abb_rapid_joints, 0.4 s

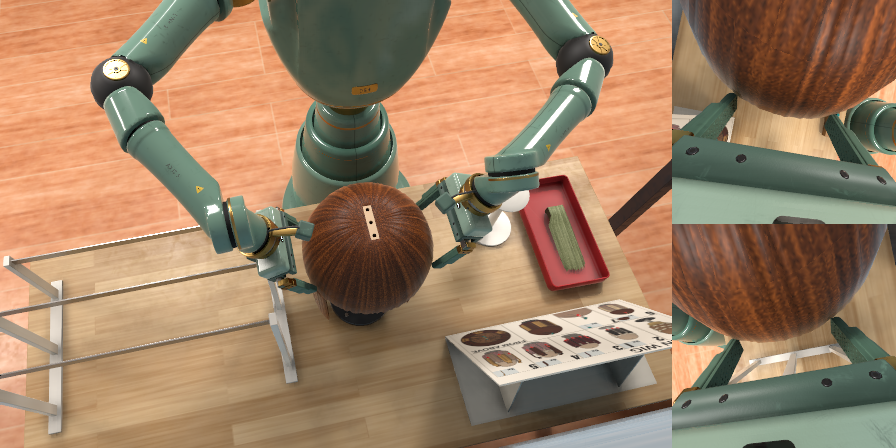R joints 99 45 -102 79 -82 80 -86, 551 -211 302, -1 48 -88, 100 0 -1, 110. L joints 86 23 -79 77 121 -84 -15, 551 27 302, 1 -48 -88, -100 0 -1, 110. Torso joints 357. Base. Camera 920 -231 1205, -42 9 -90, 20 98 0
T_ROB_R: MoveAbsJ [99.4,45.3,-101.5,79.3,-82.4,79.6,-86.0], vmax, fine, tool0;
T_ROB_R: g_MoveTo 110.0;
T_ROB_L: MoveAbsJ [85.7,23.3,-79.3,77.2,121.3,-84.4,-15.4], vmax, fine, tool0;
T_ROB_L: g_MoveTo 110.0;
Set_torso [357.1];
Set_base [0.0,0.0,0.0];

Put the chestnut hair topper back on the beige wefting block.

T_ROB_R: MoveAbsJ [96.0,44.8,-101.8,79.2,-81.4,75.3,-86.3], vmax, fine, tool0;
T_ROB_L: MoveAbsJ [82.2,22.6,-79.4,76.4,118.3,-81.2,-17.9], vmax, fine, tool0;
Set_base [0.1,0.2,0.0];
